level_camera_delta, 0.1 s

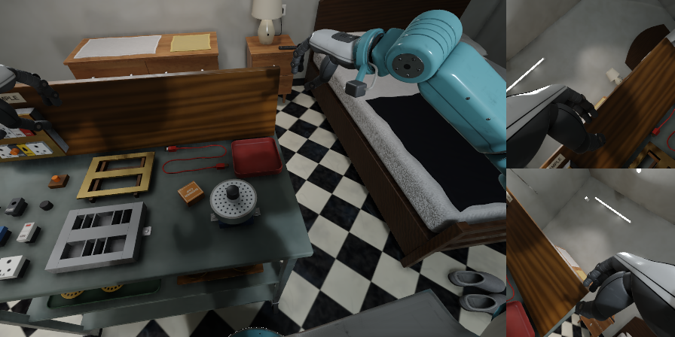R 111 248 472, -29 86 41, -50 -50 71, 28, tips 15 25 125, 24 68 125, 6 69 125. L -374 247 342, 4 87 50, -8 50 -86, 29, tips 15 -25 124, 24 -69 125, 6 -69 125. Base. Camera 554, 0 77 64, 100 0 0

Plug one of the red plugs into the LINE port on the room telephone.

R482520499496506496501t500500500i500500500m500500500 L500500500500500500501t500500500i500499500m500500500 B500500500
